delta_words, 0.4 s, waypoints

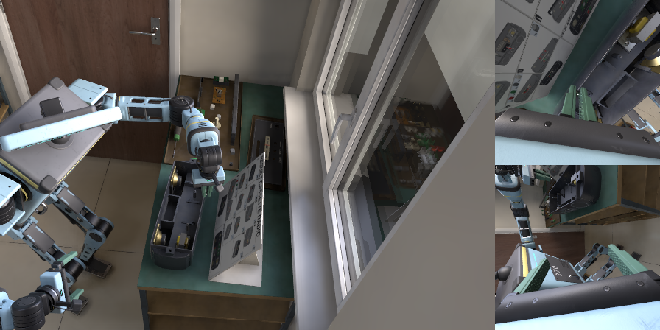R -350 1228 604, 25 53 81, 17 80 -57, 110. L 14 1302 993, 0 100 0, -97 0 -26, 8. Base. Camera 1461, 10 75 66, 99 -13 0

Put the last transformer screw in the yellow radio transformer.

R right 0 L left 55 up 2 near 150 cw 15 close 8 B500500500
